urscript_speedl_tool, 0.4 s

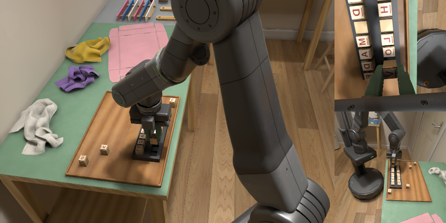R -77 675 602, 0 100 0, 99 0 -17, 21. Base. Camera 1552, -4 69 72, 100 5 0

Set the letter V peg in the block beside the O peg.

speedl(in_tool([-0.001, 0.001, 0.031, 0.00, 0.00, 0.01]), a=5)
rq_move(255)
set_base([0.000, 0.000, 0.000])
